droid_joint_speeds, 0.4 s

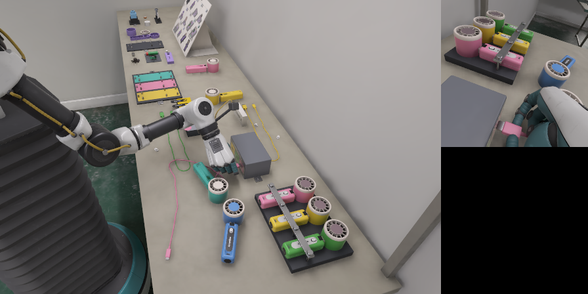R joints 22 10 66 -30 -87 127, 483 -445 28, 35 -16 -92, -51 -86 -5, 4, tips 18 33 106, 19 59 108, 6 45 63, -10 43 55, -22 42 51. Torso joints 410. Base. Camera -53 -886 729, 55 51 -66, 69 -72 1

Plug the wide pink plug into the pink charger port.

[0.00, 0.00, 0.00, 0.00, 0.00, 0.00, 1.00, 0.001, 0.015, -0.008, 0.002, -0.011, -0.010, 0.000, 0.000, 0.000, 0.000, 0.000, 0.000, 0.000, 0.000, 0.000, 0.000, 0.000, 0.000, 0.000]
